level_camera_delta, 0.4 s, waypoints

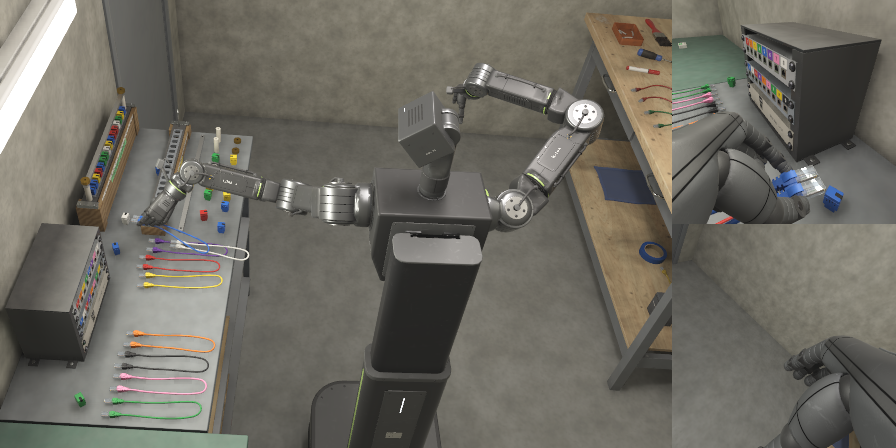R 466 1234 1715, 0 100 0, -2 0 100, 81, tips 13 -10 103, 18 89 104, 3 90 105, -11 90 102, -24 88 86. L -430 1454 1403, -64 76 10, 17 1 99, 12, tips 13 -21 104, 13 -55 105, 5 -38 52, -9 -36 47, -18 -35 43. Base. Camera 1588, 6 71 70, 100 -8 0

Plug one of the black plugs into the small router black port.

R499500499500500500500 L469595507501514500488t502477492i503522491m500500500r500500500l501501501 B500500500
